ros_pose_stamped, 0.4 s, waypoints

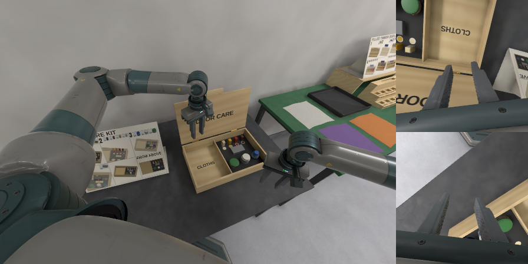R 464 -161 162, 0 0 -100, 5 100 0, 49. L 543 198 237, 0 1 -100, -86 50 1, 36. Base. Head 22 48. Camera 134 26 747, 62 25 -75, 38 -93 0
right_pose: {position: {x: 0.4639, y: -0.1610, z: 0.1620}, orientation: {x: -0.027, y: -1.000, z: 0.000, w: 0.001}}
right_gripper: {position: 0.0494}
left_pose: {position: {x: 0.5433, y: 0.1980, z: 0.2373}, orientation: {x: -0.499, y: 0.867, z: 0.005, w: 0.002}}
left_gripper: {position: 0.0360}
base: {forward: 0.0000, left: 0.0000, turn_left: 0.000}
head: {pan: 0.385, tilt: 0.837}

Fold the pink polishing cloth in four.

right_pose: {position: {x: 0.4616, y: -0.1590, z: 0.1635}, orientation: {x: -0.027, y: -1.000, z: 0.001, w: 0.000}}
left_pose: {position: {x: 0.5408, y: 0.2001, z: 0.2382}, orientation: {x: -0.499, y: 0.867, z: 0.002, w: 0.003}}
base: {forward: -0.0631, left: 0.0136, turn_left: 0.179}
head: {pan: 0.383, tilt: 0.837}
